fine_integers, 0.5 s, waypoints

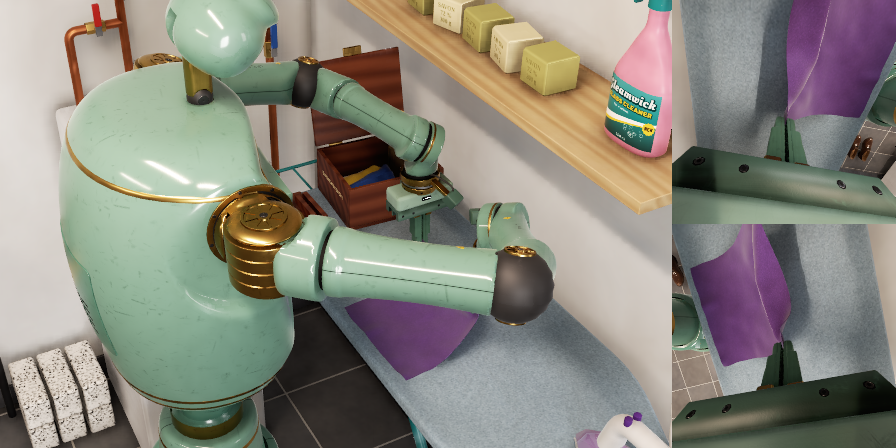R 443 -139 975, 3 30 -95, 100 2 4, 2. L 441 56 978, 4 -1 -100, -100 -1 -4, 2. Base. Camera -268 -1173 2016, 33 75 -58, 91 -41 -1
44292,-13877,97488,-20462,-20926,-3599,205,44140,5566,97800,-22216,21969,-575,175,0,0,0

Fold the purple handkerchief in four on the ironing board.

49612,-13858,97464,-20516,-21116,-3949,430,49530,5490,97788,-22029,21786,-971,0,0,1,0
